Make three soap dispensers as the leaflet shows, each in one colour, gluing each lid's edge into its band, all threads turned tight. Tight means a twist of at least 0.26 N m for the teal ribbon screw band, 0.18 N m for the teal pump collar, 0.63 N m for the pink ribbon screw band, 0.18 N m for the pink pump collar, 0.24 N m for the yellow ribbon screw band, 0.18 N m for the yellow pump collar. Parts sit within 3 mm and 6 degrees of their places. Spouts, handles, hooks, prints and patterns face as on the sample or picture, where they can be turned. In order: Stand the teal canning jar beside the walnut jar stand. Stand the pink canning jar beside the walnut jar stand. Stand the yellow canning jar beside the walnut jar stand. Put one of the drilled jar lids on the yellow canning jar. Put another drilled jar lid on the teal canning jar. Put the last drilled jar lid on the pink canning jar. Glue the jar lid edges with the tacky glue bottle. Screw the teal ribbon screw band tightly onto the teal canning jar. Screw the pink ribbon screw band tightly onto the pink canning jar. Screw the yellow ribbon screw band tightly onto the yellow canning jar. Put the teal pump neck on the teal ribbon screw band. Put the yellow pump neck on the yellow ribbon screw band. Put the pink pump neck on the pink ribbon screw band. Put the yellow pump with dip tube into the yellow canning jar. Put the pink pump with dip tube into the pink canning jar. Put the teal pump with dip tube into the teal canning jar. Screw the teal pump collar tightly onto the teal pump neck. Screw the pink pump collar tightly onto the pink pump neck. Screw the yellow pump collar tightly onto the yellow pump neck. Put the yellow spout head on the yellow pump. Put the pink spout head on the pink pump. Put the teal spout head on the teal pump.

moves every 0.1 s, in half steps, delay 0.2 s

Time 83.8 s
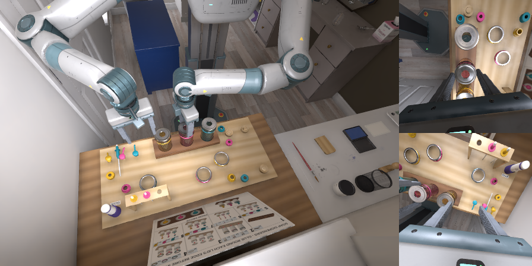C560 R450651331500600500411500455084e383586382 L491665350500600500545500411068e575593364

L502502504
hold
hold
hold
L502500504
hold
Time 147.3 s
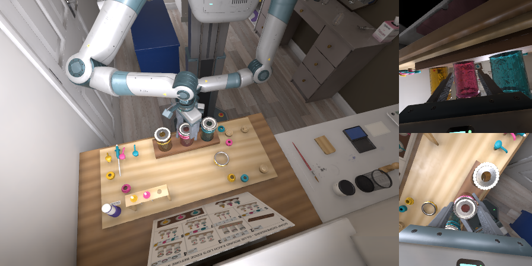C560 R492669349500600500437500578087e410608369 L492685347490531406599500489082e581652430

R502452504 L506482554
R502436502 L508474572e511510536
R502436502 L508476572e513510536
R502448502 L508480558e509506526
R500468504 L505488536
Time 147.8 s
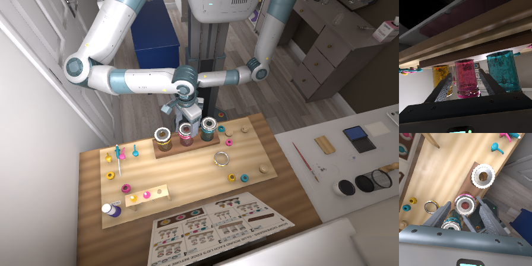C560 R492661349500600500438500579088e410606367 L492682355492531405600500492082e580653435

hold
hold
R502498502
hold
hold
hold
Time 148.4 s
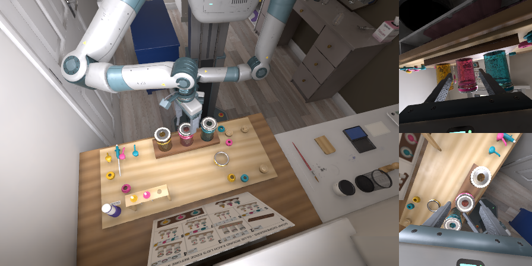C560 R491656349500600500438500579088e410604365 L493680361493531405600500492082e581654439

B499500499
B495498489
B489496471
B482494454
B479493447
B480493451
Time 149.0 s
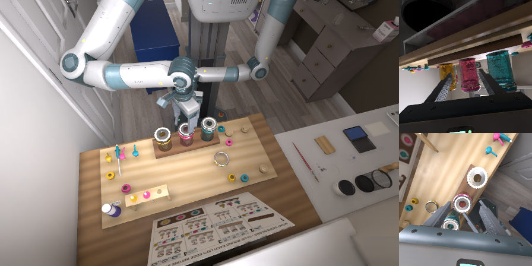C560 R487657352500600500441500581088e405604371 L488680363489531406599500489082e579654438

B485495465
B493498484
hold
hold
hold
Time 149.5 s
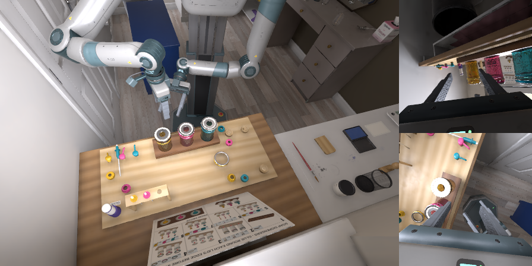C560 R465656368501600499453501588088e389604396 L468680378476531408597500475082e570654438

hold
hold
hold
hold
hold
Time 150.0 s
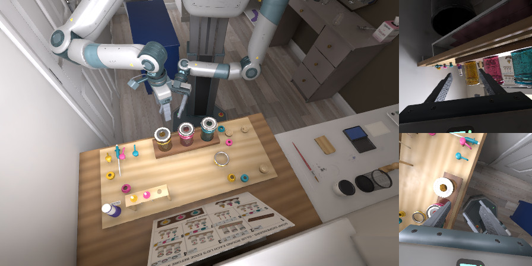C560 R466656366500600500453500588088e389604396 L469680377476531408597500475082e571654438

R504498499
hold
hold
R501496504 L500498502500500498500
R502484502e496482489 L502498498498504488500
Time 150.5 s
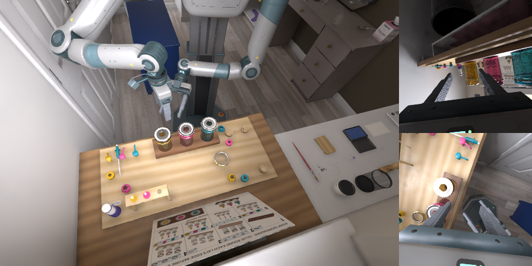C560 R467656366500600500453500588088e389604396 L470680377476531408597500475082e571654438

R504466501e493462477 L503498493493508475500
R508434498500496500500e492434459 L501498485487516448500
R515406495500492500500e500412441 L500498480479522421500
R537392482500478500500e518396419 L499498474475528399500
R563396469500462500500e543386401 L498498470475532387500
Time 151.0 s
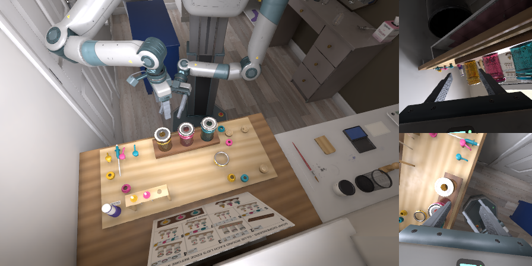C560 R467652366500600500453500588088e388599393 L470680376476531408595488471082e570653436

R592424452500444500500e576408394 L499498467475532381500
R613452442500430500500 L499498465475534379500
R626480435500422500500 L499498465476534376500e468466423
R629500433500416500500 L499498465476534376500e468460423
R625522433500414500500 L497498468478534376500e464456424
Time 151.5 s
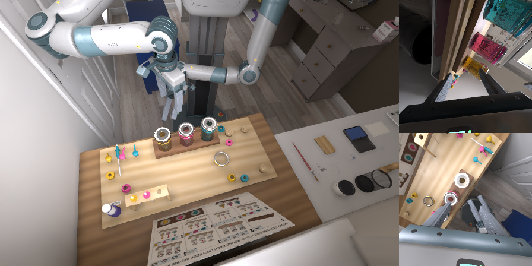C560 R479635359500600499431500572088e398581374 L469680370481531407552423463082e566649423

R620542436500410500500 L497498468479534378500e462454426
R609568443498410500500 L499498467481534377500e463452428
R600588449498410498500 L499496465483534377500e459448431
R587608456498414498500 L499496465484534375500e458446433
R578618461498416498500 L497496468484534375500e460454447
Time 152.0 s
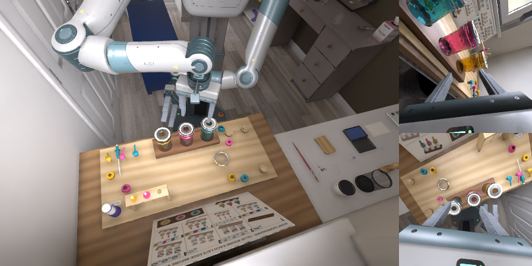C560 R503640345500600501402499521088e421580362 L468680363485531406467409475082e559641408

R572624463498418498500e580558502 L497498468484534375500e473472469
R570626465498418498500 L499500465487532380500e478480480
R570626465498418498500 L499504455490526400500e479478480
R568626465498418498500 L497508444493520426500
R565618466498424498500 L496516433497512454500
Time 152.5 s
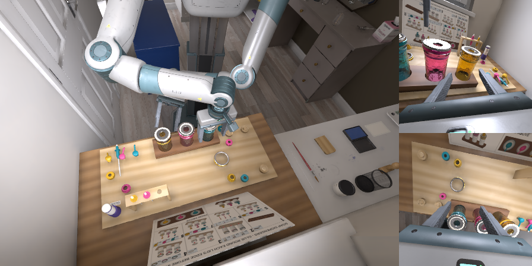C560 R519662337500600501407500463088e439589360 L467680355491531405406466498082e552633399

R557608470498432498500 L496518431
R545584479498446498500 L496516442
R532560487498462498500 L497512454
R517532494498478498500 L499508474
R508514498 L500504488
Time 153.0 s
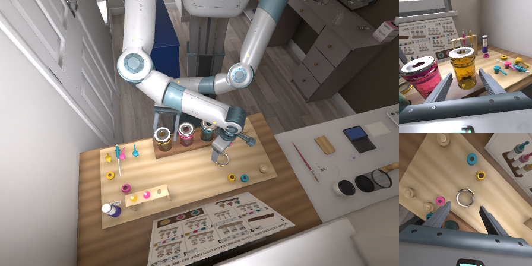C560 R532685330500600501437501422088e456597361 L467683343493531405400500507082e548629395

hold
hold
hold
hold
hold
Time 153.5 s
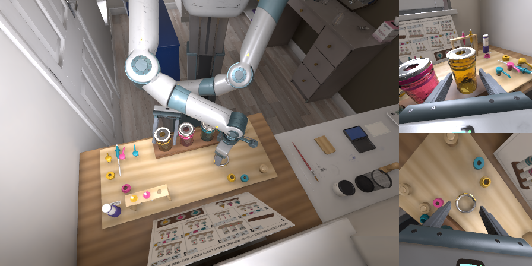C560 R534689329501600500445501416088e459598362 L466685339493531405400500507082e547628394

R502510502
R502522502 L502498502
R502538502
R502546500
R502544500
R502536502
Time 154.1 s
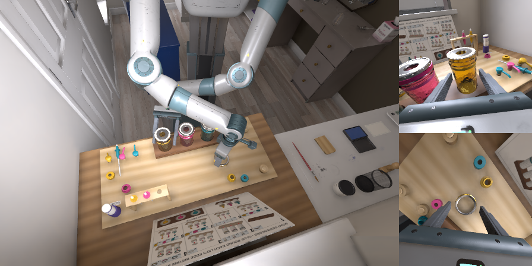C560 R534693329501600500445501416088e460600363 L466685339493531405400500507082e548628394

R503522504
hold
R500502502
hold
hold
